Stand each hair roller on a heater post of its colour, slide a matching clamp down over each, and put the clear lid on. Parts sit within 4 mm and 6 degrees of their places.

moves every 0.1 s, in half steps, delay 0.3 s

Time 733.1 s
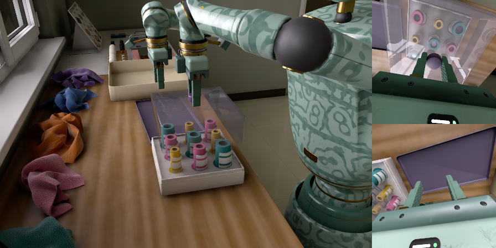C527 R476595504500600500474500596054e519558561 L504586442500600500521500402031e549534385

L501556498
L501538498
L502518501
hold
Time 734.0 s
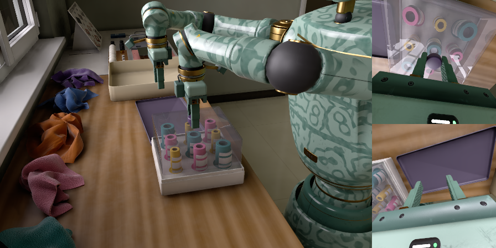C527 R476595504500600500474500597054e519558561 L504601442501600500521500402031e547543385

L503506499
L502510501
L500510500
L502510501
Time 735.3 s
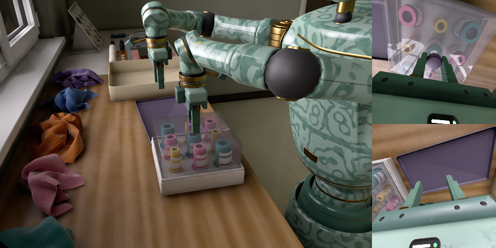C527 R476595504500600500474500596054e519558561 L504605442500600500520500402048e546545384

L502458501
L504432502
L508414502
L520410505
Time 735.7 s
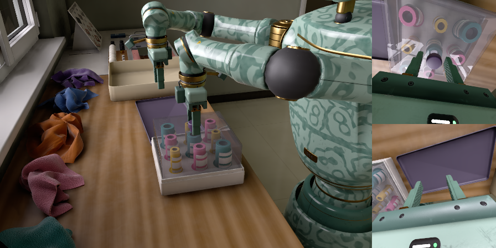C527 R476595504500600500474500596054e519558561 L504603442500600500520500402048e547543384

L536412513
L543426517
L539446512
L527468509
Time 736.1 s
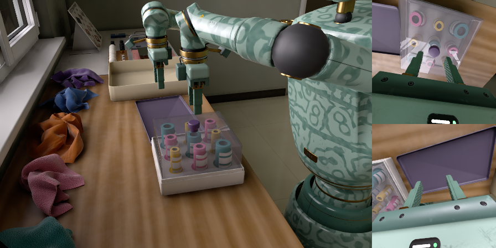C527 R476595504500600500474500596054e519558561 L506585443500600500520500402048e550531385

L512484504
hold
hold
hold
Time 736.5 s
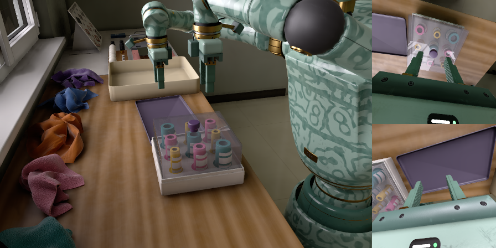C527 R476595504500600500474500596054e519558561 L513575446500600500520500402048e553525385

hold
hold
hold
hold
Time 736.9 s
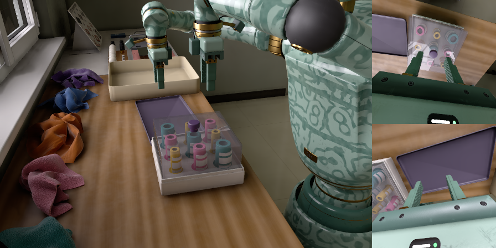C527 R476595504500600500474500596054e519558561 L513575446500600500520500402048e553525385

hold
hold
hold
hold
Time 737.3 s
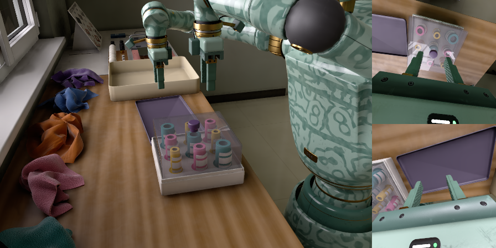C527 R476595504500600500474500596054e519558561 L513575446500600500520500402048e553525385

done
